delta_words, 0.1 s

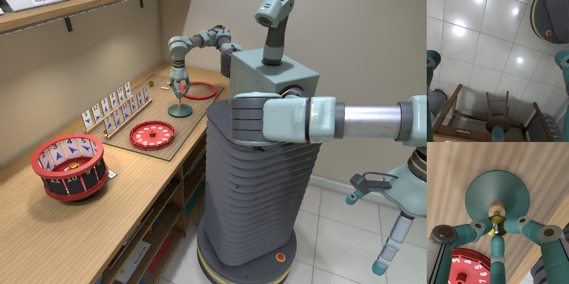R -148 649 1237, -1 100 0, 87 1 -50, 16, tips 0 -16 146, 15 8 146, -13 7 146. L 329 419 295, 0 100 0, -43 0 90, 142, tips 0 82 147, 71 -41 147, -71 -41 147. Base. Camera 759, 2 61 79, 100 -3 0

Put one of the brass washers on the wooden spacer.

R down 3 close 15t500506497i492496496m508496496 B500500500
